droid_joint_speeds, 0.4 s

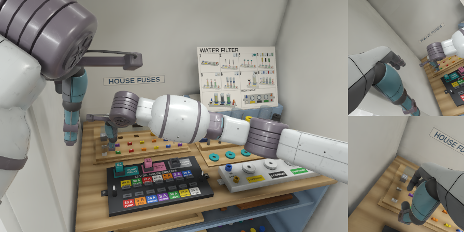R joints 95 0 -71 70 30 -82 76, 862 237 80, 3 13 -99, 99 -17 1, 20, tips 24 30 133, 25 86 135, 9 54 93. L joints 79 72 -14 134 68 -95 38, 575 359 410, 25 9 -96, -97 9 -24, 119, tips 22 14 152, 30 -130 154, 6 -130 154. Torso joints 452. Base. Camera 132 362 650, 75 -41 -52, -44 -90 7

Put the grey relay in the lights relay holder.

[0.32, -0.22, -0.41, -0.80, 0.43, 0.56, -0.08, 0.83, 0.000, 0.000, 0.000, 0.000, 0.000, 0.000, 0.000, 0.000, 0.000, 0.00, 0.00, 0.00, 0.00, 0.00, 0.00, 0.00, 0.00, 0.000, 0.000, 0.000, 0.000, 0.000, 0.000, 0.000, 0.000, 0.000, 0.001, 0.000, 0.000, 0.000]
